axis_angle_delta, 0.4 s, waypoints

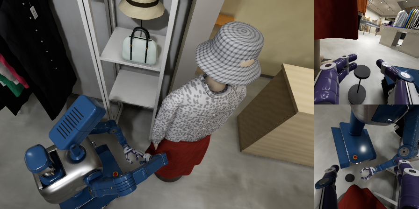R 379 -207 723, -48 51 -72, 28 86 42, 126, tips 0 -75 146, 12 74 147, -12 74 147. L 430 -88 301, 0 -100 -10, -99 -2 15, 44, tips 0 31 146, 12 -30 147, -12 -30 147. Camera 166 -524 2036, 39 40 -83, 81 -57 10

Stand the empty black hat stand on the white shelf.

right position: 0.0 0.0 -10.1; index: 0.0 0.0 0.0; middle: 0.0 0.0 0.0
left position: 0.0 0.0 -10.0; rotation: 0.80 0.34 0.49 0.1; gripper: 4.4; thumb: 0.0 0.1 0.0; index: 0.0 0.0 0.0; middle: 0.0 0.0 0.0
